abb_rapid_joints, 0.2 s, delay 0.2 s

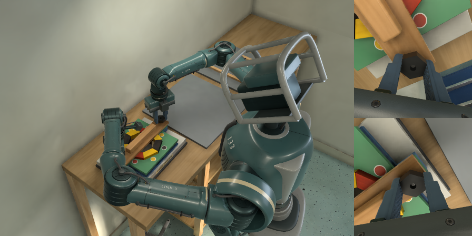R joints 90 44 -89 102 -90 91 95, 463 -185 113, 0 0 -100, -60 -80 0, 31. L joints 98 18 -102 79 -81 82 -86, 518 60 111, 1 0 -100, -56 83 0, 31. Torso joints 403. Base. Camera 6 758 1139, 27 -66 -70, -93 -38 0
T_ROB_R: MoveAbsJ [89.8,43.7,-89.3,101.9,-89.9,90.9,95.2], vmax, fine, tool0;
T_ROB_R: g_MoveTo 31.0;
T_ROB_L: MoveAbsJ [98.0,18.0,-101.9,78.9,-80.9,82.1,-86.3], vmax, fine, tool0;
T_ROB_L: g_MoveTo 30.9;
Set_torso [403.0];
Set_base [0.0,0.0,0.0];

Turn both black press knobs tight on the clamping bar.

T_ROB_R: MoveAbsJ [88.9,44.2,-88.1,102.1,-90.2,90.9,147.1], vmax, fine, tool0;
T_ROB_R: g_MoveTo 0.0;
T_ROB_L: MoveAbsJ [95.9,17.8,-98.8,78.0,-82.7,84.5,-138.9], vmax, fine, tool0;
T_ROB_L: g_MoveTo 0.0;
